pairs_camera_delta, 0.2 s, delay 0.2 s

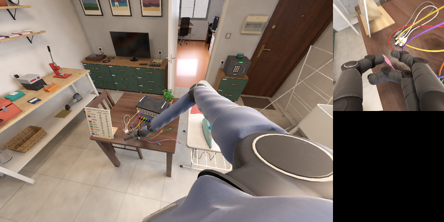R -361 238 1116, -68 26 68, 58 -39 72, 0, tips 0 -22 169, 15 14 177, -15 -25 119. Base. Camera 1738, 0 -72 -69

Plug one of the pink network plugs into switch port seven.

position x=+0 y=+5 z=+1 rotation rx=+0.0 ry=-0.9 rz=-0.9 thumb thumb_x=+0 thumb_y=-1 thumb_z=+0 index index_x=+0 index_y=+4 index_z=+1 middle middle_x=+0 middle_y=+0 middle_z=+0 | base forward=+0 left=+0 turn_left=+0.0
